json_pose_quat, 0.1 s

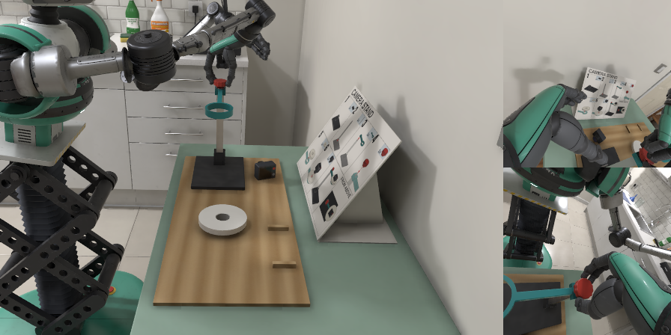R 478 78 279, 0 1 -100, -85 52 1, 33, tips 15 22 125, 24 71 125, 6 70 126, -10 40 66, -21 39 60. L 555 264 330, -2 -89 -46, -100 0 5, 96, tips 15 12 123, 21 -106 124, 4 -106 125, -13 -107 122, -28 -104 102. Base. Camera 508 -1166 622, 5 90 -44, 100 -3 5
{"right": {"position": [0.478, 0.078, 0.279], "rotation": [0.001, 0.489, -0.872, -0.003], "gripper": 0.033, "thumb": [0.015, 0.022, 0.125], "index": [0.024, 0.071, 0.125], "middle": [0.006, 0.070, 0.126], "ring": [-0.010, 0.040, 0.066], "little": [-0.021, 0.039, 0.060]}, "left": {"position": [0.555, 0.264, 0.330], "rotation": [0.383, 0.611, -0.595, 0.354], "gripper": 0.096, "thumb": [0.015, 0.012, 0.123], "index": [0.021, -0.106, 0.124], "middle": [0.004, -0.106, 0.125], "ring": [-0.013, -0.107, 0.122], "little": [-0.028, -0.104, 0.102]}, "base": [0.000, 0.000, 0.000]}

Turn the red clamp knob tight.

{"right": {"position": [0.479, 0.078, 0.279], "rotation": [0.001, 0.487, -0.873, -0.001], "gripper": 0.016, "thumb": [0.015, 0.035, 0.122], "index": [0.023, 0.064, 0.124], "middle": [0.006, 0.064, 0.123], "ring": [-0.010, 0.040, 0.064], "little": [-0.021, 0.039, 0.057]}}
